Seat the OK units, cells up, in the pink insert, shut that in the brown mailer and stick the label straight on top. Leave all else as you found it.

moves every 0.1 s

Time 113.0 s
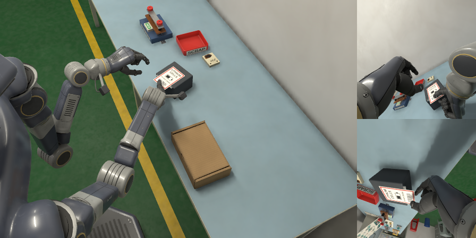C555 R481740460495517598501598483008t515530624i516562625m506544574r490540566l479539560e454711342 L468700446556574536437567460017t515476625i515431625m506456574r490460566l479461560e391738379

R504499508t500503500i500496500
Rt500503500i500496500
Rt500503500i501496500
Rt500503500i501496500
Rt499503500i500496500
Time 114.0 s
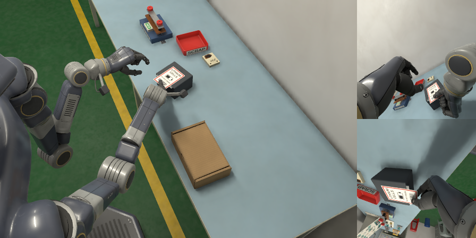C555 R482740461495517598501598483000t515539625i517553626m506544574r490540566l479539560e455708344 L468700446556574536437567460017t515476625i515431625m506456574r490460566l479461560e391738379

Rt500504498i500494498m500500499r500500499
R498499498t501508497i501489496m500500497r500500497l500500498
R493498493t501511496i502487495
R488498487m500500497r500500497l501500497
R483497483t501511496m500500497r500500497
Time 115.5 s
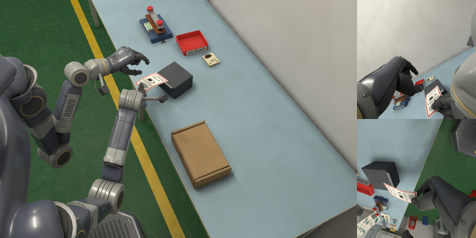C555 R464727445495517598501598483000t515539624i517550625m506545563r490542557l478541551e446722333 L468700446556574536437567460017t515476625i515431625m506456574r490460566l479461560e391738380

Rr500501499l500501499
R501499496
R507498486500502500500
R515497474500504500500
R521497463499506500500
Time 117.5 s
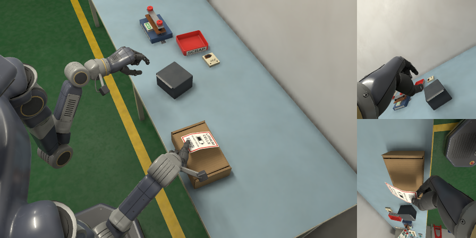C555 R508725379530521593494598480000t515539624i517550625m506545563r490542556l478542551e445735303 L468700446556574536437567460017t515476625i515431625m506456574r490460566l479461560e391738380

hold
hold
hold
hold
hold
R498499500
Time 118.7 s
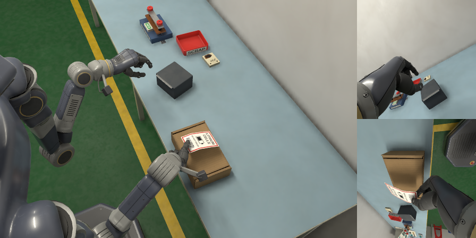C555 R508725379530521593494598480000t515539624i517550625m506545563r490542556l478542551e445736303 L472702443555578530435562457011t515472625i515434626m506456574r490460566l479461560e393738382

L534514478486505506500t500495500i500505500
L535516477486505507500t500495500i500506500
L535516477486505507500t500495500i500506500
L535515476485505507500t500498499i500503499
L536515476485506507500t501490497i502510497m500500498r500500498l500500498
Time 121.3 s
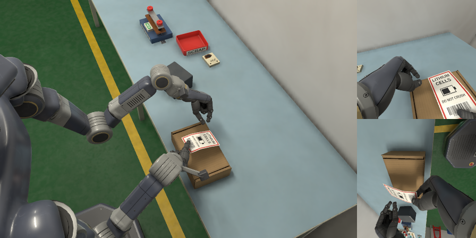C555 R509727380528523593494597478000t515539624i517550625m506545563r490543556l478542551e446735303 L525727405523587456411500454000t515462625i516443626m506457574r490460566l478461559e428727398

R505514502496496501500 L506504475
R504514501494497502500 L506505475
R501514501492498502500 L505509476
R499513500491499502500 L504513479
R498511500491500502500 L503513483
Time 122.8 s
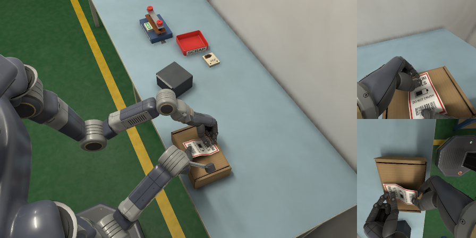C555 R510737380522541589490591460000t515539624i517550625m506545563r490543556l478542551e449734308 L529739390523587456411500454000t516463625i516443626m506457574r490460566l478461559e424730392

L499508499
L499507499
L499507499500500501500t498500499
hold
Rt500508497i502492497 L498506499i499500500
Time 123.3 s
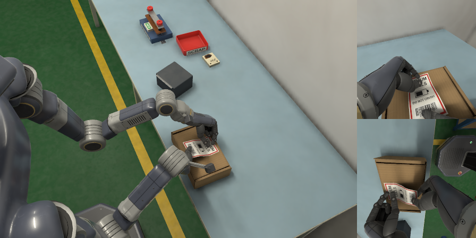C555 R510737380522541589490591461000t516539624i517550625m506545563r490543556l478542551e449734308 L529739390524586456411501454000t516463624i516444625m506457574r490460566l478461559e424730392

Rt500503499i501497499 L496500497i500499500
Rt500499500i500501500 L492495496i500501500
Rt500498500i499502500 L486496494t501496499i501506498m500500499r500500499
Rt500497500i499503500 L482499493t502491497i502510496m500500497r500500497l501500497
R499498499t500496500i499504500 L486505494t500501501i499498501m500500501r500500501l501500500
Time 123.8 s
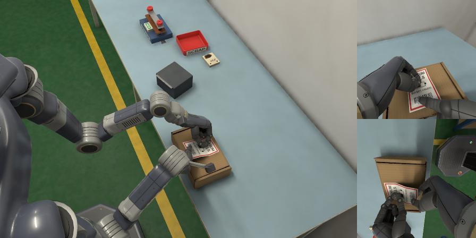C555 R510737380522541589490591461000t516537624i517552625m506545563r490543556l478542551e449734308 L524739388523587456411500454000t515460623i517448624m506457573r490460565l479461558e420732391

Rt499492500i498513499m500499505r500498503l500498504 L493507496i499495502m500500501l500500501
Rt499494500i498513499m500499504r500497504l500499503 L498507498r500500502
Ri499508500m500499507r500500505l501498506 L499505499t499504501
Ri500501501r500499503l501500503 Lt499505501
Ri500499501m500501504r500500502l500500503
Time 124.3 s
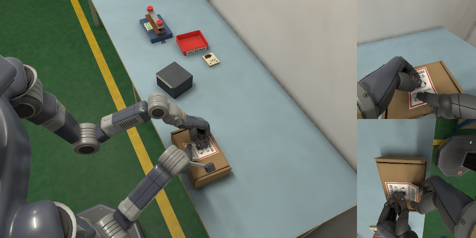C555 R510737380522541589490591460009t515530624i515565625m506543571r490541562l478540556e449734308 L523740388524586456411501454000t516461624i516445625m506457574r490460566l478461559e418733390

Rm500500502r500500502l500500502 Lt498505501
Rm500500502r500500502 Li499497500
Rt501495501i500504500m500500502r500500502
R498499499i500505500m500500502r500500502l500500501
R495498498t500496500r500500502 Lt498505502
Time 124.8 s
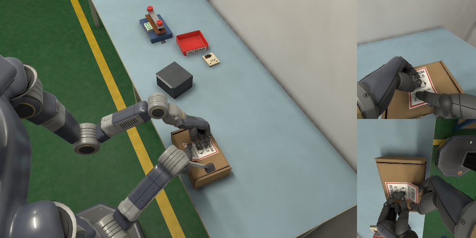C555 R509736380522541589490591461014t515526625i516567625m506543574r490541565l478540559e449734308 L523740388524586456411501454000t516462624i516444625m506457574r490460566l478461559e418733390

R492499497i499504500 Li499497501
R489499496l501499501 Lt497505502
R485500494t500499500i499504500 Lt497506501
R482500490i499505500 L499504498
R486497480500501500500i499506500 L496499497
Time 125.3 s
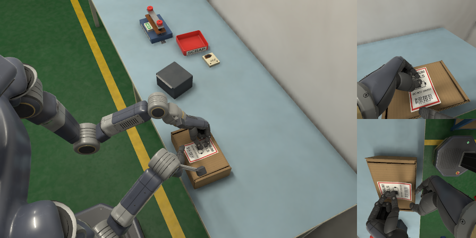C555 R503736376522541588490591460017t515524624i515571625m507543574r490541566l479539560e446735304 L522740388523587456411501454000t516463624i516443625m506457574r490460566l478461559e418733390

R494492470501502499500i500501500 L492494496t496506501
R504488461504506499500i500498500 L487495494
R512486457506510498500 L483500493t501498500i500501500
R516485456506511498500 L487506494t502496499i500502500
R517485459506511498500 L494508497t502496499
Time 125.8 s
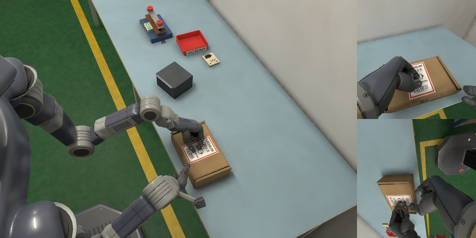C555 R508729354537533587488595470017t515524624i515570625m507543574r490541566l479539560e441737295 L516740385523587456411501454000t514464625i516443626m506457574r490460566l478461559e413735389

R515488466505510498500 L498506499
R511492475504507498500 L498504500
R506496487502504499500 L496499499t500499500
L492494497
L487495494
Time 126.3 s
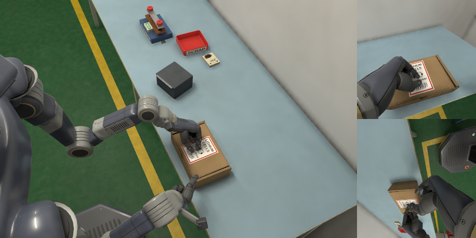C555 R513726346545528585487596476017t515524624i515570625m507543574r490541566l479539560e439737293 L514739384523587456411500454000t515463624i516444626m506457574r490460566l478461559e412735388

L483500493
L487506495
L493508497
hold
hold
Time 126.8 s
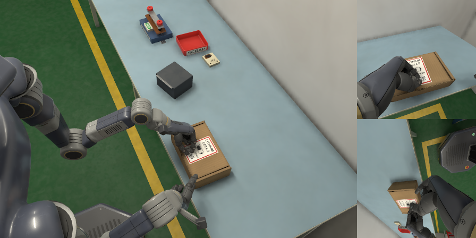C555 R512726346545528585487596475017t515524624i515570625m507543574r490541566l479539560e439737293 L510740382524586456411501454000t515462624i516443626m506457574r490460566l478461559e407736387

L498497499t500501500
L498490499
L499489499
hold
L499499500
hold
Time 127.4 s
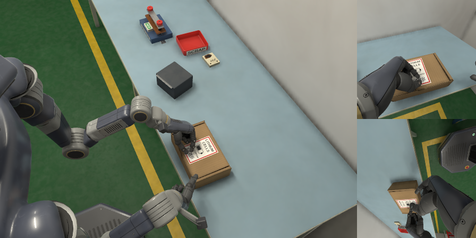C555 R513726346545528585487596475017t515524624i515570625m507543574r490541566l479539560e439737293 L509737382523587456411500454000t515463624i516444626m506457574r490460566l478461559e408736387

L499498501t500504500i500496500
L494487503t500512500i499488500
L488475507t500515500i499485500
L478471517
L469473526
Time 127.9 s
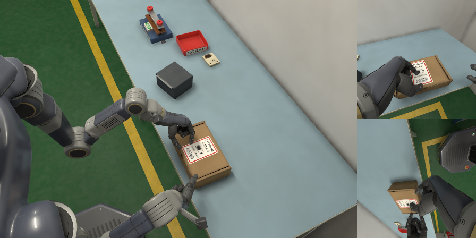C555 R513726346545528585487596475017t515524624i515570625m507543574r490541566l479539560e439737293 L504729386523587456411500454019t515477624i515430626m506457574r490460566l478461559e410736388

L464475529
L465476528
L472481523
L480487516
L489492509
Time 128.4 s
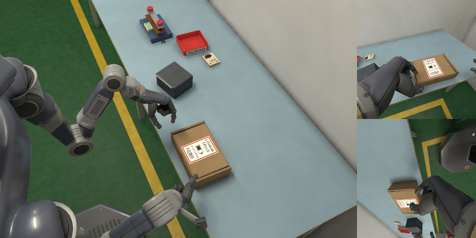C555 R512726346545528585487596475017t515524624i515570625m507543574r490541566l479539560e439737293 L489718399523587456411500454021t515479624i515428626m506457574r490460566l478461559e410735391

L495496504
hold
hold
hold
hold
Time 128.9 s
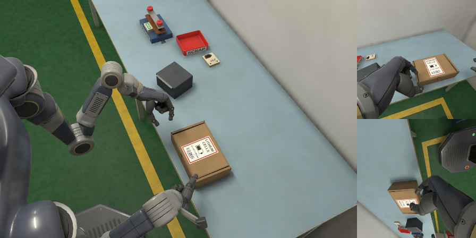C555 R513726346545528585487596475017t515524624i515570625m507543574r490541566l479539560e439737293 L488717400523587456411500454021t515479624i515428626m506457574r490460566l478461559e410735391

hold
hold
hold
hold
hold
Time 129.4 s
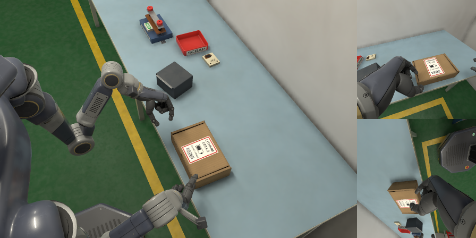C555 R513726346545528585487596475017t515524624i515570625m507543574r490541566l479539560e439737293 L488717400523587456411500454021t515479624i515428626m506457574r490460566l478461559e410735391

done
